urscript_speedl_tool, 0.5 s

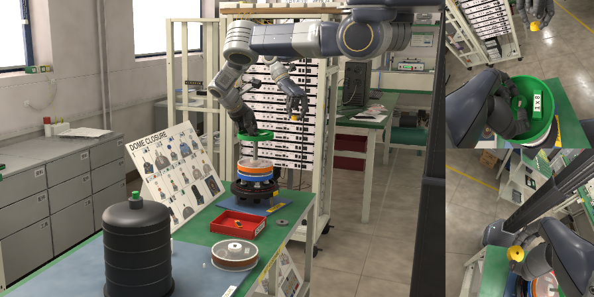R 274 324 1762, 0 100 0, 71 0 -70, 24, tips 15 25 124, 24 64 125, 6 63 125, -10 43 56, -22 42 51. L 115 366 1593, 39 92 -10, -21 -1 -98, 13, tips 17 -27 107, 17 -65 108, 6 -45 62, -10 -43 56, -22 -42 51. Base. Camera 611, 0 25 97, 100 0 0

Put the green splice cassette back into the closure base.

speedl(in_tool([0.000, 0.000, 0.000, 0.00, 0.00, 0.00]), a=5) # right
rq_move(232) # right
set_thumb([0.000, 0.000, 0.000]) # right
set_index([0.000, 0.000, 0.000]) # right
set_middle([0.000, 0.000, 0.000]) # right
set_ring([0.000, 0.000, 0.000]) # right
set_little([0.000, 0.000, 0.000]) # right
speedl(in_tool([-0.010, -0.001, 0.023, 0.00, 0.00, 0.00]), a=5) # left
rq_move(255) # left
set_thumb([0.000, 0.000, 0.000]) # left
set_index([0.000, 0.000, 0.000]) # left
set_middle([0.000, 0.000, 0.000]) # left
set_ring([0.000, 0.000, 0.000]) # left
set_little([0.000, 0.000, 0.000]) # left
set_base([0.000, 0.000, 0.000])
